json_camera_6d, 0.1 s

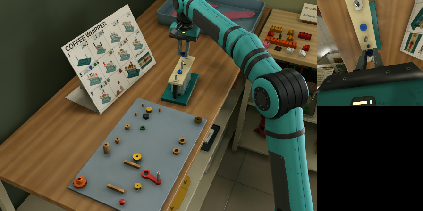R 103 -220 1470, -1 75 67, -95 -22 23, 19. Camera 980, 1 -75 -67
{"arm": {"position": [0.103, -0.220, 1.470], "rotation": [-0.318, 0.629, -0.709, -0.948, -0.215, 0.233], "gripper": 0.019}}

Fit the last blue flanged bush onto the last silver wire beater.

{"arm": {"position": [0.103, -0.215, 1.473], "rotation": [-0.318, 0.630, -0.709, -0.948, -0.216, 0.233], "gripper": 0.000}}
